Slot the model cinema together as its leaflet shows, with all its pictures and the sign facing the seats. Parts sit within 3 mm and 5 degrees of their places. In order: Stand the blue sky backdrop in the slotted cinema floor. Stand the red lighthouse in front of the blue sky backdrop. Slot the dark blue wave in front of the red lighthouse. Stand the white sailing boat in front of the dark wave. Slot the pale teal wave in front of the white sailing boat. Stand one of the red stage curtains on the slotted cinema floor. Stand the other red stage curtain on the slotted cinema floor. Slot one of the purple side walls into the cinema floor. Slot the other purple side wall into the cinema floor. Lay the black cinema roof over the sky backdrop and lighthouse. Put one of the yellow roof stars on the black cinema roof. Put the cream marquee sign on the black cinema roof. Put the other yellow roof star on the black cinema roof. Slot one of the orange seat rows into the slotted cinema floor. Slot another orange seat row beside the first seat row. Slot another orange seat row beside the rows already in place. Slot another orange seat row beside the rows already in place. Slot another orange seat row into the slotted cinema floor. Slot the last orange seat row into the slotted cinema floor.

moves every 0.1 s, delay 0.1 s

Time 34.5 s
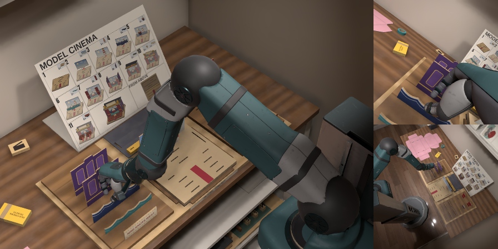C547 R445824483484598493429493570005t515532624i515562626m506543574e502692452

R499517501
R500520500t500504500i501494500
R500517500
R500511500t500504500i501493499
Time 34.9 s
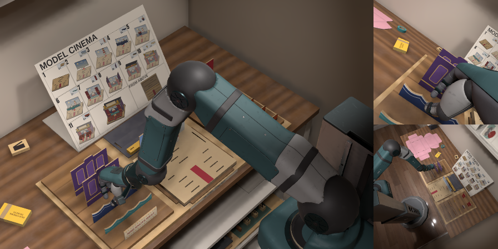C547 R445830484483598493430493571004t515533624i515561626m506543574e500698454

R500505500t500504500i501493499
Rt500504500
Rt500504500
Rt500501499i500499499
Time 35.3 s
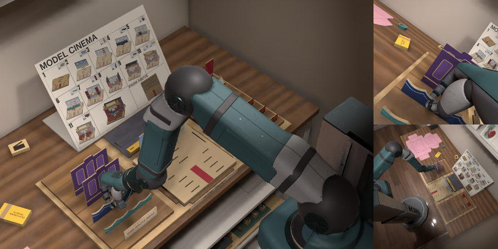C547 R445833484483598493430493571000t515537624i517553626m506543574e499700455

Rt501505498i501495498m500500498
Rt501508497i501491497m500500497
R500499500i501492497m500500497
R500491500m500500497
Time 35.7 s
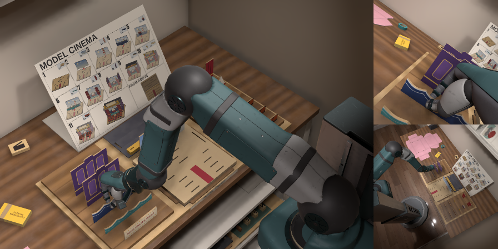C547 R445833484483598493430493571000t515538624i517552625m506543573e499700455

R500483500m500500497
R501480500501500501500m500500497
R501483501503499503500i501494498m500500497
R501488502505499506500m500500497
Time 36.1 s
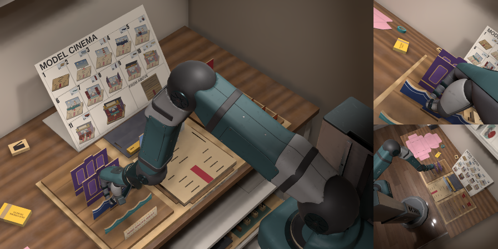C547 R445828484482598493430492571000t515538624i517552625m506543569e501696454

R501493503507499507500
R501497502505499505500t501507498m500500497
hold
hold
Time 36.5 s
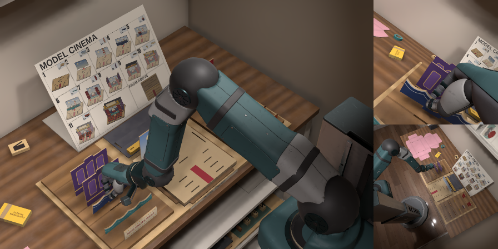C547 R445824485475597501430481569000t515539624i517552625m506544566e502695454

Rm500501498
B499500500
B492500500
B479500500
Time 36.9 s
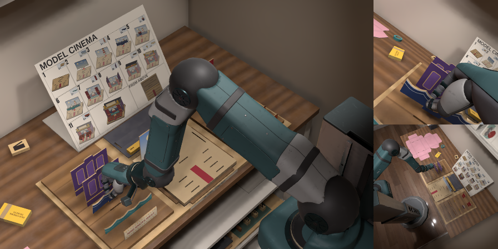C547 R445824485474597501430481569000t515539624i517552625m506545563e502695454

B464500500
B452500500
B443500500
B439500499
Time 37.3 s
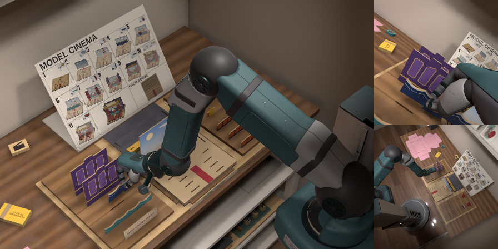C547 R457824496474597501430481569000t515539624i517552625m506545563e511695463

B439500499
B444500499
B454500500
B467500500
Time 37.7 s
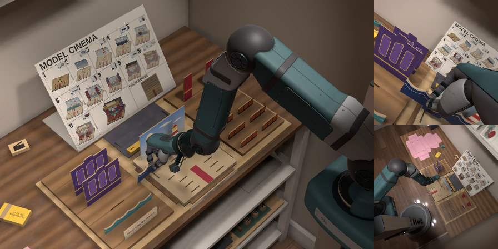C547 R475824512474597501430481569000t515539624i517552625m506545563e530695479

B482500500
hold
hold
hold
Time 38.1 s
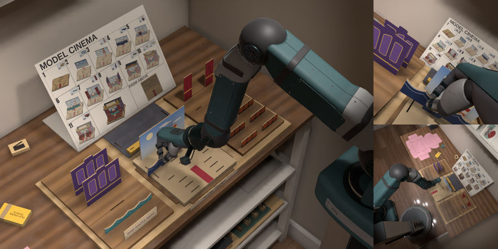C547 R480824517474597501430481569000t515539624i517552625m506545563e537695485

hold
R501500502
R504500510500502500500
R508500521501504499500
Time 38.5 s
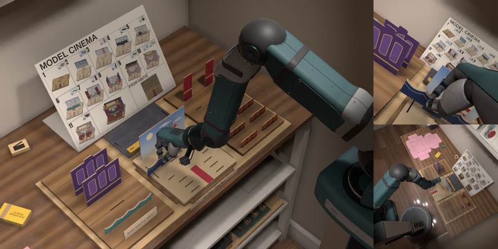C547 R480824517474597501430481569000t515539624i517552625m506545563e536695485

R512500530501505499500
R512502533501505498500
R507507525500504499500
R502512514
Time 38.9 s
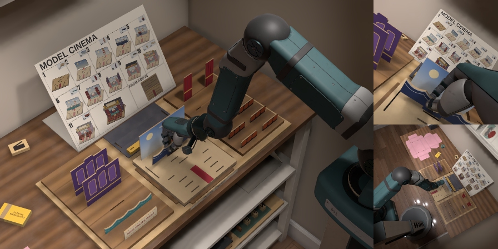C547 R484825530476597503435481574000t515539624i517552625m506545563e540697491

R500511506
R500506503501500500500
hold
R500501500
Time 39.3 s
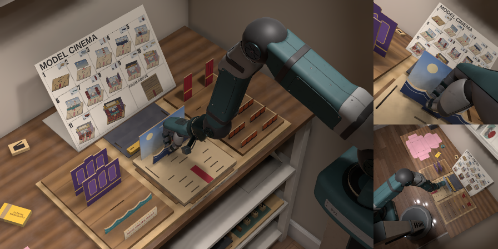C547 R484829531476597504435481574000t515539624i517552625m506545563e539700492

hold
R500500500
hold
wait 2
R500500499
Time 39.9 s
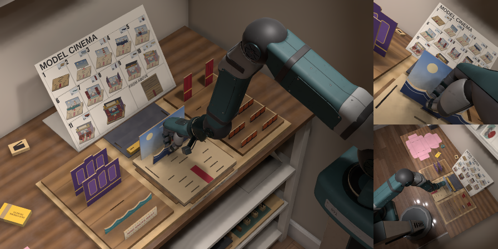C547 R484829531476597504435481574000t515539624i517552625m506545563e539700493

R500501499
R500503499
R500504500
R500504500
hold
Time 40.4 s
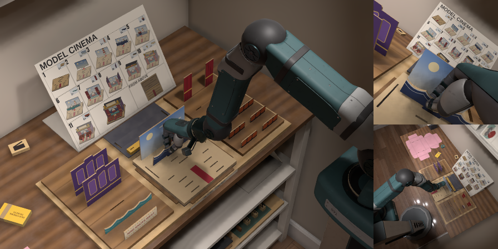C547 R484830531476597504435481574000t515539624i517552625m506545563e539701493

R500501500
hold
hold
R500501500501500501500
